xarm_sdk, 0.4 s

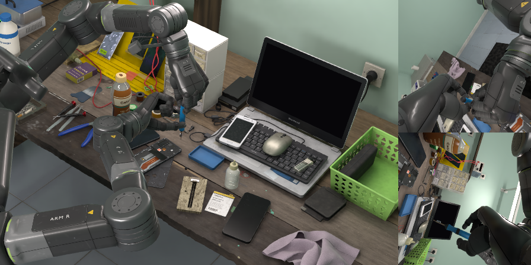R 551 159 233, 96 4 -29, 2 98 21, 13, tips 15 27 124, 15 67 125, 7 44 71, -10 42 63, -22 40 56. L 557 150 275, 4 18 -98, -43 89 14, 2, tips 15 -35 123, 17 -58 125, 6 -45 63, -10 -43 56, -22 -42 51. Camera 329 -1141 1264, 16 76 -63, 99 -15 7
right.set_servo_cartesian([551.3, 158.9, 233.3, 144.4, 69.2, 145.0])
right.set_gripper_position(118)
right.move_thumb(15.1, 27.0, 124.1)
right.move_index(15.2, 66.6, 125.5)
right.move_middle(6.6, 44.1, 70.8)
right.move_ring(-9.9, 41.9, 62.9)
right.move_little(-21.7, 39.5, 55.9)
left.set_servo_cartesian([556.9, 150.4, 274.6, 171.6, 6.5, -155.5])
left.set_gripper_position(18)
left.move_thumb(15.0, -34.6, 123.5)
left.move_index(16.6, -57.8, 125.3)
left.move_middle(6.5, -45.4, 62.5)
left.move_ring(-10.4, -43.3, 55.7)
left.move_little(-22.1, -42.1, 50.8)

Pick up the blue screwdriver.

right.set_servo_cartesian([544.0, 158.6, 233.7, 144.4, 69.2, 145.0])
right.set_gripper_position(119)
right.move_thumb(14.6, 26.4, 124.1)
right.move_index(15.0, 66.4, 125.4)
right.move_middle(6.6, 44.2, 73.9)
right.move_ring(-9.9, 41.5, 65.4)
right.move_little(-21.8, 39.5, 58.9)
left.set_gripper_position(0)
left.move_thumb(18.1, -61.5, 111.7)
left.move_index(21.0, -30.6, 111.7)
left.move_middle(6.5, -44.6, 63.2)
left.move_ring(-10.6, -43.6, 55.4)
left.move_little(-21.7, -42.1, 50.7)
